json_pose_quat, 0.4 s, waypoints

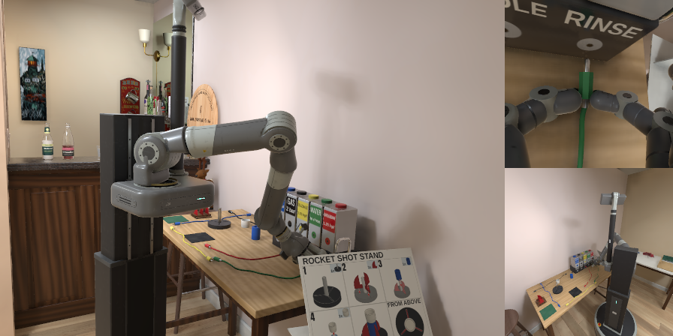R 338 517 33, 44 53 -72, 90 -29 33, 8, tips 0 -20 158, 30 95 177, 0 11 160, -30 94 176. Base. Camera 1119 -687 622, -68 72 -15, 72 69 5
{"arm": {"position": [0.338, 0.517, 0.033], "rotation": [0.069, -0.717, -0.590, -0.365], "gripper": 0.008, "thumb": [0.000, -0.020, 0.158], "index": [0.030, 0.095, 0.177], "middle": [0.000, 0.011, 0.160], "ring": [-0.030, 0.094, 0.176]}, "base": [0.000, 0.000, 0.000]}

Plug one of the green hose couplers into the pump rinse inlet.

{"arm": {"position": [0.344, 0.530, 0.033], "rotation": [0.058, -0.726, -0.587, -0.353], "gripper": 0.000, "thumb": [0.000, -0.011, 0.152], "index": [0.030, 0.093, 0.177], "middle": [0.000, -0.004, 0.151], "ring": [-0.030, 0.092, 0.177]}}
